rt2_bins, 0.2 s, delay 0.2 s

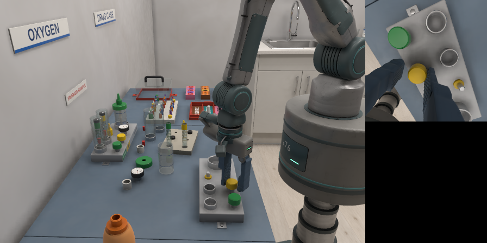R 435 105 60, 0 0 -100, 54 -84 0, 40. Base. Camera 722 763 549, -22 -89 -40, -97 24 -2

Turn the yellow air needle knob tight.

0 131 133 128 128 128 210 141 128 128 128
